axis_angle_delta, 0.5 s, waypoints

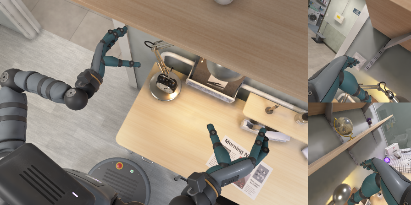R 365 -329 630, 91 20 -37, 25 -96 12, 96, tips 15 -12 123, 21 106 124, 4 106 125, -13 107 122, -28 104 102. L 513 20 529, 69 -68 -27, -72 -69 -10, 96, tips 15 12 123, 21 -106 124, 4 -106 125, -13 -107 122, -28 -104 102. Camera 202 -190 1227, 25 11 -96, 38 -92 0

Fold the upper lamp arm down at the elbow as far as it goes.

right position: 5.2 -2.9 -7.1; rotation: -0.67 0.10 0.74 9.6
left position: 6.3 -7.6 -6.9; rotation: 0.96 -0.27 -0.09 19.7
